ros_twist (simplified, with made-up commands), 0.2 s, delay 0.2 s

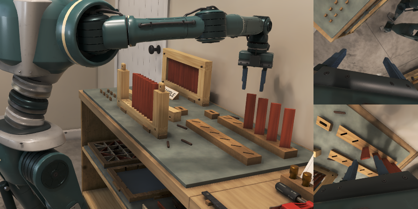R 589 -418 189, 0 0 -100, 38 -93 0, 48. L 330 363 272, 0 0 -100, -96 -27 0, 110. Base. Camera -611 -1037 484, 72 64 -27, 67 -74 4

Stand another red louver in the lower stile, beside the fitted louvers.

right_twist: {linear: {x: 0.000, y: 0.007, z: -0.063}, angular: {x: -0.01, y: -0.02, z: -0.02}}
right_gripper: {position: 0.042}
left_twist: {linear: {x: 0.000, y: 0.000, z: 0.000}, angular: {x: 0.00, y: 0.00, z: 0.00}}
left_gripper: {position: 0.110}
cmd_vel: {linear: {x: 0.000, y: 0.000}, angular: {z: 0.00}}
